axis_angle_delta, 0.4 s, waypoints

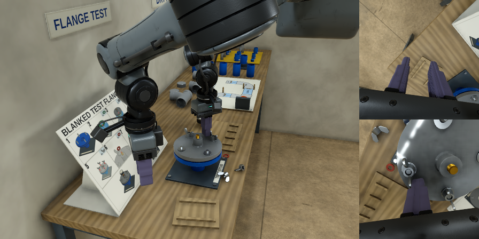R 284 13 126, 0 0 -100, 71 71 0, 0. L 337 400 215, 0 0 -100, 56 -83 0, 35. Base. Camera 74 892 636, 29 -84 -45, -95 -32 -3

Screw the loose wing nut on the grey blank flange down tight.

right position: -5.4 -0.7 -0.1; rotation: -0.59 0.56 0.59 0.2; gripper: 0.0
left position: 0.0 0.0 0.0
base: 0.0 0.0 0.0
